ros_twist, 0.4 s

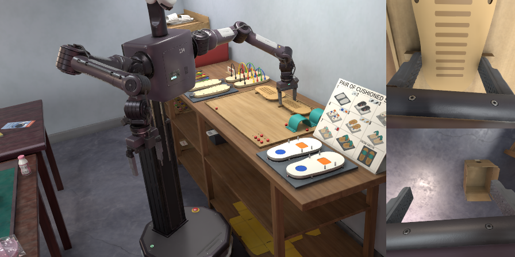R 389 -474 266, 0 0 -100, 0 100 0, 110. L 274 711 36, 0 0 -100, -54 -84 0, 79. Base. Camera 1370 -1255 953, -63 66 -42, 76 64 -13

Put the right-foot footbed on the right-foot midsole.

right_twist: {linear: {x: 0.000, y: 0.001, z: 0.000}, angular: {x: 0.00, y: 0.00, z: 0.00}}
right_gripper: {position: 0.110}
left_twist: {linear: {x: 0.036, y: -0.118, z: 0.106}, angular: {x: 0.00, y: 0.01, z: 0.00}}
left_gripper: {position: 0.075}
cmd_vel: {linear: {x: 0.000, y: 0.000}, angular: {z: 0.000}}
